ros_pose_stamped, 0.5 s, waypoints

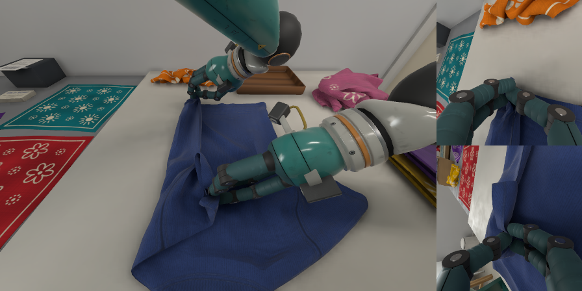R 303 -1 843, -1 81 -58, 31 -55 -77, 0, tips 0 -6 143, 12 6 145, -12 7 145. L 596 56 844, 46 64 -61, 17 -74 -65, 0, tips 0 5 143, 12 -1 143, -12 -8 146. Base. Head 0 45. Camera 189 0 1047, 71 0 -71, 0 -100 0
right_pose: {position: {x: 0.3034, y: -0.0014, z: 0.8435}, orientation: {x: -0.879, y: -0.144, z: -0.068, w: 0.451}}
right_gripper: {position: 0.0000}
right_thumb: {thumb_x: 0.0000, thumb_y: -0.0056, thumb_z: 0.1429}
right_index: {index_x: 0.0115, index_y: 0.0059, index_z: 0.1450}
right_middle: {middle_x: -0.0115, middle_y: 0.0070, middle_z: 0.1453}
left_pose: {position: {x: 0.5959, y: 0.0559, z: 0.8437}, orientation: {x: -0.898, y: 0.006, z: -0.252, w: 0.359}}
left_gripper: {position: 0.0000}
left_thumb: {thumb_x: 0.0000, thumb_y: 0.0046, thumb_z: 0.1430}
left_index: {index_x: 0.0115, index_y: -0.0009, index_z: 0.1433}
left_middle: {middle_x: -0.0115, middle_y: -0.0082, middle_z: 0.1464}
base: {forward: 0.0000, left: 0.0000, turn_left: 0.000}
head: {pan: 0.001, tilt: 0.787}

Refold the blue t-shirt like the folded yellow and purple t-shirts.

right_pose: {position: {x: 0.3069, y: -0.0143, z: 0.8426}, orientation: {x: -0.878, y: -0.143, z: -0.068, w: 0.451}}
right_thumb: {thumb_x: 0.0000, thumb_y: 0.0044, thumb_z: 0.1378}
right_index: {index_x: 0.0115, index_y: -0.0023, index_z: 0.1413}
right_middle: {middle_x: -0.0115, middle_y: -0.0021, middle_z: 0.1412}
left_pose: {position: {x: 0.5961, y: 0.0493, z: 0.8411}, orientation: {x: -0.897, y: 0.005, z: -0.257, w: 0.359}}
left_thumb: {thumb_x: 0.0000, thumb_y: -0.0046, thumb_z: 0.1385}
left_index: {index_x: 0.0115, index_y: 0.0027, index_z: 0.1413}
left_middle: {middle_x: -0.0115, middle_y: 0.0040, middle_z: 0.1409}
base: {forward: -0.0002, left: -0.0001, turn_left: 0.000}
